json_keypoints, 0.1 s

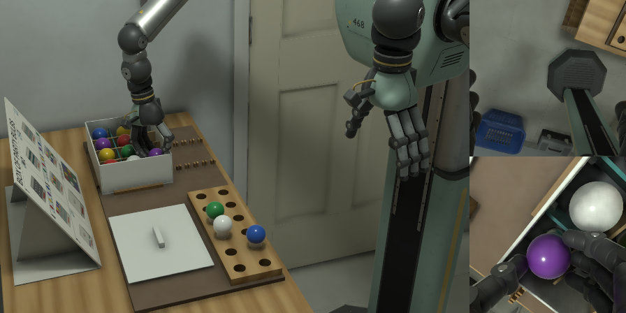R 454 -444 98, -9 17 -98, 48 -86 -19, 39, tips 0 -27 144, 23 23 146, 0 29 147, -23 23 146. L 396 295 447, 0 0 -100, 0 -100 0, 126, tips 0 76 145, 23 -74 147, 0 -74 147, -23 -74 147. Base. Camera 1145 987 1014, -47 -72 -51, -84 55 0
{"right": {"points": [465.2, -464.8, 215.5, 439.9, -419.2, 103.5, 468.1, -469.5, 92.1], "thumb": [0.0, -27.4, 144.4], "index": [23.0, 22.8, 145.6], "middle": [0.0, 29.1, 146.8], "ring": [-23.0, 22.7, 146.0]}, "left": {"points": [396.1, 294.6, 566.8, 395.8, 222.0, 446.4, 395.6, 368.1, 447.1], "thumb": [0.0, 75.7, 144.9], "index": [23.0, -74.0, 146.6], "middle": [0.0, -74.0, 146.6], "ring": [-23.0, -74.0, 146.6]}, "base": [0.0, 0.0, 0.000]}

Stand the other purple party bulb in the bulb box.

{"right": {"points": [465.1, -464.8, 215.8, 440.6, -420.2, 103.5, 467.8, -468.7, 92.6], "thumb": [0.0, -28.4, 144.4], "index": [23.0, 22.8, 145.7], "middle": [0.0, 28.1, 146.8]}, "left": {"points": [396.1, 294.7, 566.7, 395.7, 222.2, 446.4, 395.5, 368.3, 447.1]}}
